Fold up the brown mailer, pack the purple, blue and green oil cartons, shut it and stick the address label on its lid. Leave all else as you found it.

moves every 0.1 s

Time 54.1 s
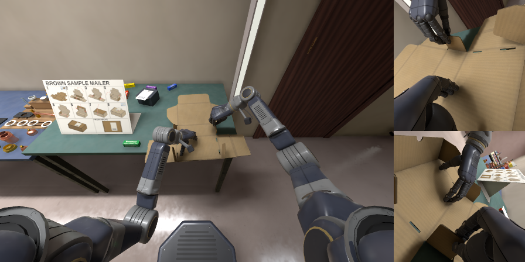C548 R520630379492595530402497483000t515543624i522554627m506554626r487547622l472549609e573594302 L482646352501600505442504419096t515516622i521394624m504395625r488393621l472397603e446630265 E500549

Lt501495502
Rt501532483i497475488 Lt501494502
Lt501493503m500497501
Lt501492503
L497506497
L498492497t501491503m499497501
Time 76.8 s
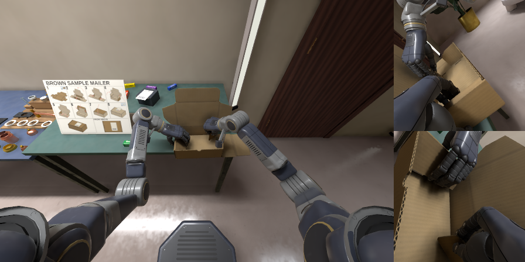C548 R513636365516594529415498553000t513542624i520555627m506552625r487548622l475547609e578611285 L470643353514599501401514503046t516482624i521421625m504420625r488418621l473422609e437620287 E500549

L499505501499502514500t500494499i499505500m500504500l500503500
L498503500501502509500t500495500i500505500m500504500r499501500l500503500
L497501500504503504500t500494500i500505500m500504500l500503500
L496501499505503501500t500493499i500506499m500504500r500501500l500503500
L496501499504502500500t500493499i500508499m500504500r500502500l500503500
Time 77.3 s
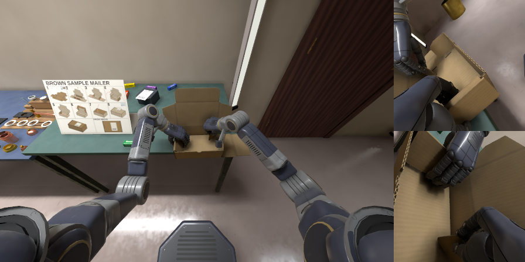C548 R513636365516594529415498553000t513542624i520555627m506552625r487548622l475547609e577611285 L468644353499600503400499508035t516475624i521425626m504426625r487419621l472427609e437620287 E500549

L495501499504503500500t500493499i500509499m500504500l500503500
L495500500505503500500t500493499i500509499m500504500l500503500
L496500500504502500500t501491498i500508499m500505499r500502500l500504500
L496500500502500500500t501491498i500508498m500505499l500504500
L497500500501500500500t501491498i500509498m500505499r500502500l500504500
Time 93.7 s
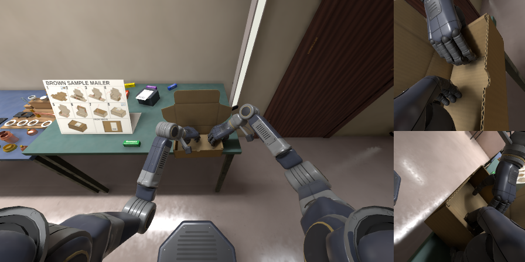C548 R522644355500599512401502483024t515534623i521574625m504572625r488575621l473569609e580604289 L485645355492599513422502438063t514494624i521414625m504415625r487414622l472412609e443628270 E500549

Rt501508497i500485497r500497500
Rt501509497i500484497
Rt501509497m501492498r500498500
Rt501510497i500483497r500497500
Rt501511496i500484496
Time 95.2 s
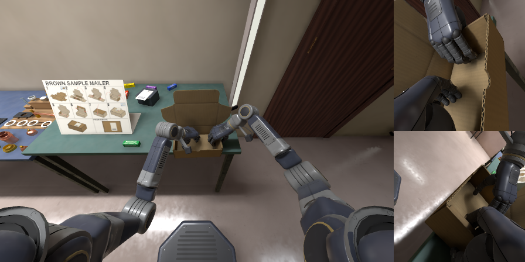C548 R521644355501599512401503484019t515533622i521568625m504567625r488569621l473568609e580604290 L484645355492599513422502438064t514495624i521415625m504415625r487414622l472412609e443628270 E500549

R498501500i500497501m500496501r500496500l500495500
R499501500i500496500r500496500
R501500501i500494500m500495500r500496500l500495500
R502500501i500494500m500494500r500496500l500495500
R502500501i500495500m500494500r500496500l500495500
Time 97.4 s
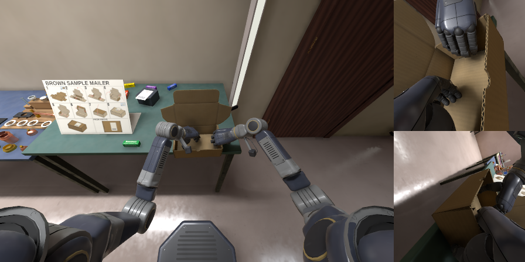C548 R523644355492588547402501482004t516539622i520558624m505557625r488556621l473557609e583615272 L484645355492599513422502438064t514494624i521415625m504415625r487414622l472412609e443628270 E500549

R500498499517497504500t502527486i500483493m500491495r500497499
R500499500516497504500t502529485
R501501501515497503500t500532484i499482493m500491496l500499500
R501505502511498503500t498532483i498483493l500497500
R501509504507498502500t496533483
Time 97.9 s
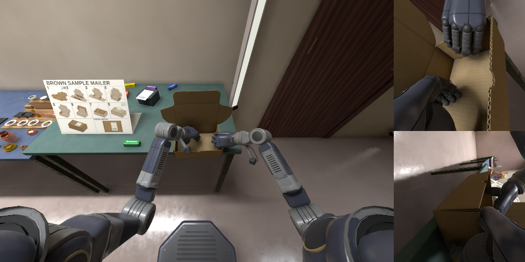C548 R523642356488575565402501481003t522538623i524556625m504554624r487554620l473556609e580622263 L485644356494599515422505438064t514494624i520414624m504415625r487414622l472412609e443629270 E500549

R502511504
Rt499532483i497482492r501498499
hold
hold
R502510504t499528487i495483493m500493497
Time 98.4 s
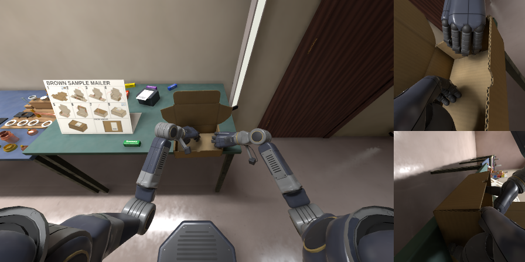C548 R523642357488575565402501481003t522538623i526556625m504555624r488554620l473554609e580622263 L485644356494599514422504438063t514493624i520414624m504415625r487414622l472412609e443629271 E500549

Rt498512496i497493498m500497499r500499500
Rt499500500i499500500m500501500r500501500
Rt499498500i500502500m500502500r500502500l500502500
Rt498497500i501503500m500503500r500504500l500504500
Ri501503500m500504500r500504500l500505500
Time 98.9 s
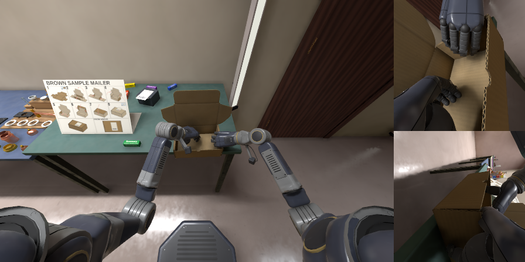C548 R522642357488574566402501481008t523534623i525559625m504557624r488556620l473556609e580622263 L485645356493599513422503438063t514493624i521414625m504415625r487414622l472412609e443628271 E500549

Rt499498500l500503500
hold
hold
Rt497499500i498501499m500502500r500503501l500506500
Rt495499501i497502500m500502501r499504501
R501503500t495499501m500502501
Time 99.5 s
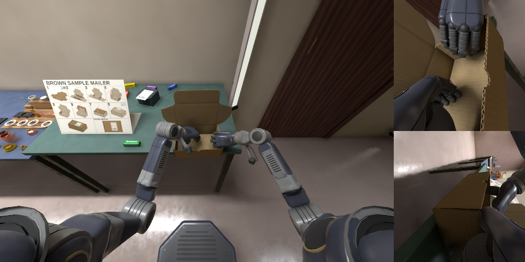C548 R522642357487574566402500481014t519532623i524561625m504561624r488561621l473563609e580622263 L485645355492599513422502438063t514493624i521414625m504415625r487414622l472412609e443628271 E500549

R500494501t496499501i497501501l499502500e503498500
R499493510i498500500m500501500r500501500
R499497520
R498505518
R498511510
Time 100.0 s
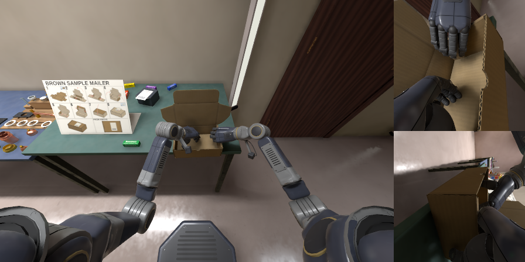C548 R522640363486572568402501479016t516531624i522562625m504562625r487563621l472565609e581619268 L484645355492599513422502438064t514494624i521416625m504415625r487414622l472412609e443628271 E500549

R498515505
R500519506
R501520506
R502518506
hold
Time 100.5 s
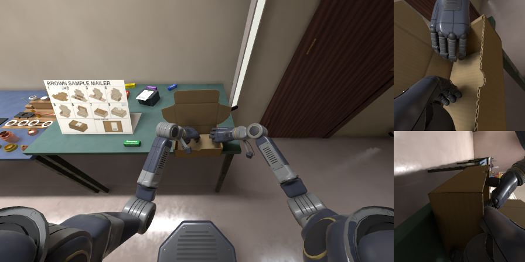C548 R521642365485573567402499479017t515530625i522562625m504563625r487563621l472565609e580618271 L485645356492599513422502438062t513492624i521415625m504415625r487414622l472412609e443629272 E500549

R502517506503499499500t500501500
R502515506t500498500i499503500m500503500r500503500l500503500
R503501501499499499500t500489499i499511500m500511500r500511500l500511500
R503482495495499499500t500478499i500519500m500515500r500517500l499517501
R504472494491499503500t500482500i500517500m500516500r500515500l500514500
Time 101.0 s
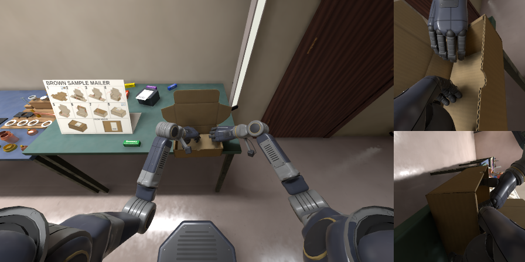C548 R522639363486577562402500479037t515520624i521573626m504572625r487573621l472576610e582616272 L485645355492599513421502438063t513494624i522416625m504415625r487414622l472412609e443628271 E500549

R504474492487500505500t500490500m500511500r500511500l501508500e511484514
R505481495485500506500r500505500l501505499
R505486497485500506500
R506489498485500507500
R506490498484501507500
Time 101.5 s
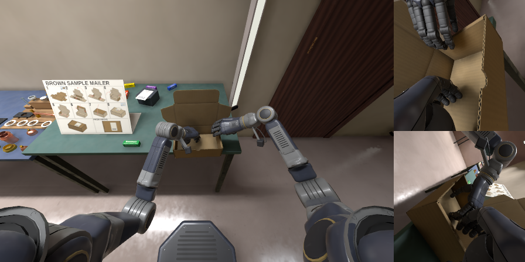C548 R525630359477589539403483481058t515510624i521583625m504583625r487583621l473586609e585609279 L484645355492599513421502438063t513494624i522417625m504415625r487414622l472412609e443628270 E500549

R506490498484501507500
R506490498484500507500
R506490498485500507500
R506490499485501506500
R506491499484501506500
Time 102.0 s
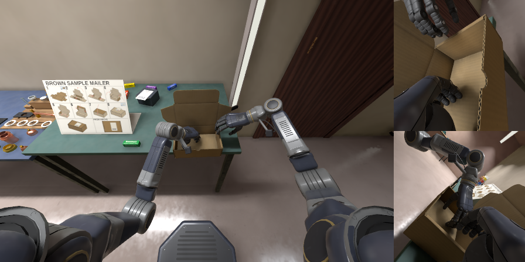C548 R528624357464593513407466490058t515510624i521583625m504583625r487583621l473586609e585604285 L484645355492599513421502438063t513494624i521417625m504415625r487414622l472412609e443628270 E500549

R506490499485501507500
R506485501487504508500e503492505
R506477504490508508500
R506472506491511508500
R506470506491512509500
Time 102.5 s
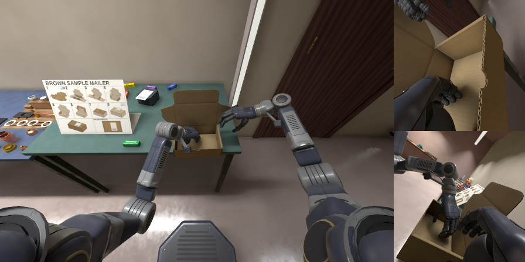C548 R531613357451587497413451509058t515510624i521583625m504583625r487583621l473586609e587601287 L484645355492599513421502438063t513494624i521417625m504415625r487414622l472412609e443628270 E500549

R506471506491512509500
R505472507492511509500
R504470510491511508500
R504468513490511508500e505491503
R500468522489508506500e502480515
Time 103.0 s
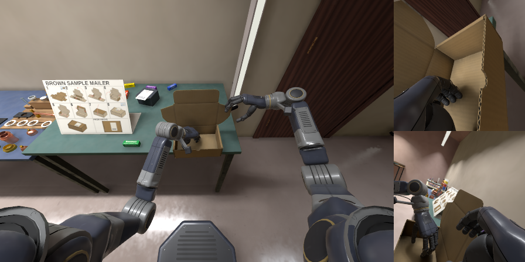C548 R534596362436577495427442536058t515510624i521583625m504583625r487583621l473586609e589599287 L484645355492599513421502438063t513494624i521417625m504415625r487414622l472412609e443628270 E500549

R496468531487505503500e495467529
R492469538486502500500e486456537
R489471539487501499500
R476482525
R460496508499500500500
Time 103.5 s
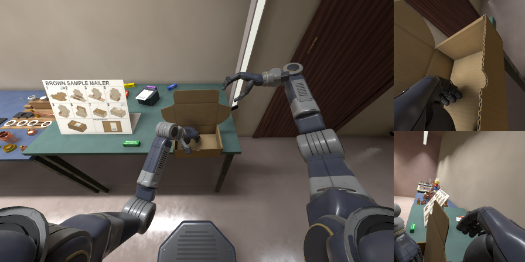C548 R531581378434573482430449551058t515510624i521583625m504583625r487583621l473586609e581579304 L484645355492599513421502438063t513494624i522417625m504415625r487414622l472412609e443628270 E500549

R452505499502500500500
R451506498503500500500e489513501
R466504499505501500500
R486503499508501500500
R498501499510500501500
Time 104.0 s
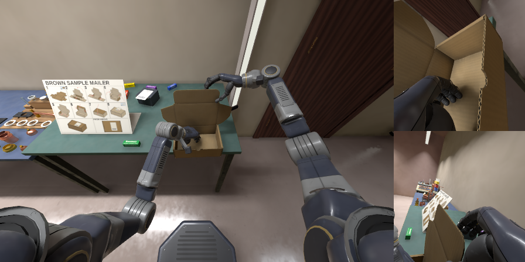C548 R510583378434574488430446547058t515510624i521583625m504583625r487583621l473586609e577585304 L485645355492599513421502438063t513494624i522416625m504415625r487414622l472412609e443628270 E500549

R500501498510500501500
R500502498513500501500
R499502498517500501500
R499502497519500501500
R500501495519500500500
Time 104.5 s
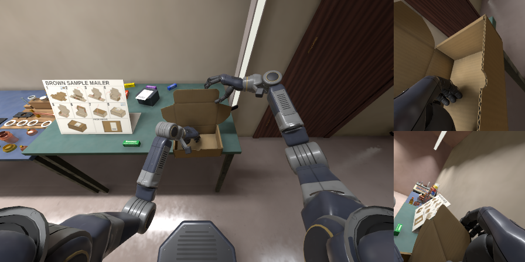C548 R510583378433574508431434530058t516510624i521583625m504583625r487583621l473586609e578592300 L484645355492599513421502438063t513494624i521417625m504415625r487414622l472412609e443628270 E500549

R500501493519500500500e504516487
R499502493519500501500t498500500e503517486
R499502492519500501500i501499500e500518486
R499503492519499501500t496501500e498518487
R499504493520499501500t495501500
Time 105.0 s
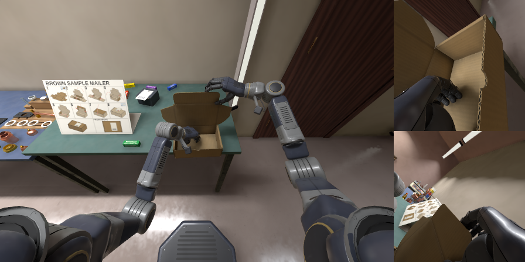C548 R510584375432567531432427508058t519510624i520584625m504583625r487583621l473586609e579602293 L484645355492599513421502438063t513494624i521417625m504415625r487414622l472412609e443628270 E500549

R499504494520499501500t493501500
R498505494520499501500i502497500
R498506494520499501500t492500500
R499507495520499500500t492500500
R499507495519499500500t492500500i502497500
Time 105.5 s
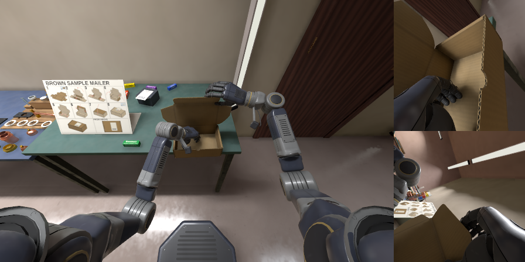C548 R510585372432550553433428481057t517511624i521584625m504583625r487583621l473586609e575611286 L484645355492599513421502438063t513494624i521416625m504415625r487414622l472412609e443628271 E500549

R498505497513499500500t491499500
R498502499506499500500
R499501501i501497500
Rt492499499
hold
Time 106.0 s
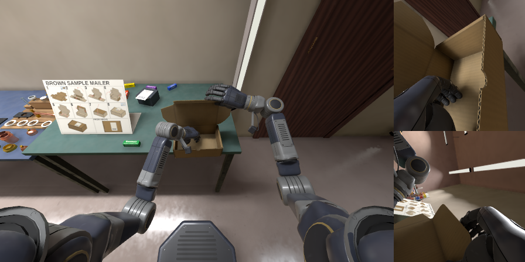C548 R510586371431542560433432471057t515511625i521583625m504583625r487583621l473586609e573614284 L484645355492599513421502438063t513494624i521416625m504415625r487414622l472412609e443628271 E500549

R499505497504500500500i501498501
R499512491511500500500e497511486
R500520487512499500500
R499527487t497498499i501496500
R498531490500500499500t503500500i501499500
